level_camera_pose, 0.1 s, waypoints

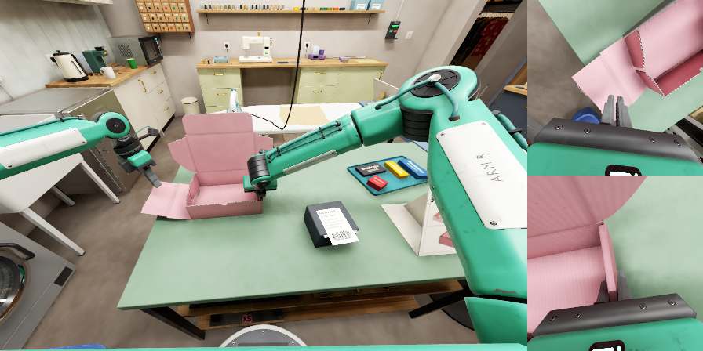R -16 500 474, -4 89 46, 99 0 10, 9. L -365 415 430, 23 97 -7, 78 -23 -58, 5. Base. Head -1 41. Camera 523, 0 66 75, 100 0 0
R496625368496589546599500510009 L409604357523597493578477442005 B500500500 E500500

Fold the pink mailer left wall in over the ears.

R495628369495589546600500510000 L396606357535594497592465483000 B500500501
